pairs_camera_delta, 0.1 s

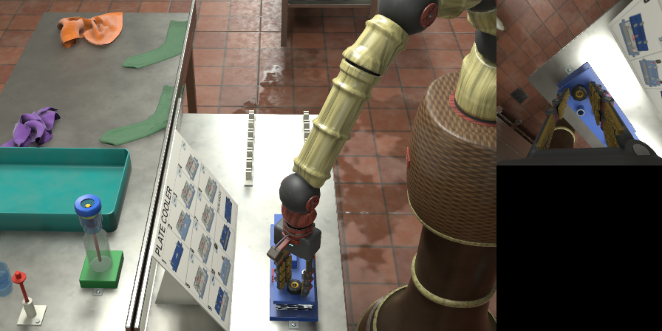R 105 266 1562, 1 76 65, -81 -38 46, 44. Base. Camera 2160, -1 -76 -65

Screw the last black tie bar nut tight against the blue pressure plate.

position x=+0 y=+0 z=+0 rotation rx=+0.1 ry=+0.0 rz=-0.2 | base forward=+0 left=+0 turn_left=+0.0
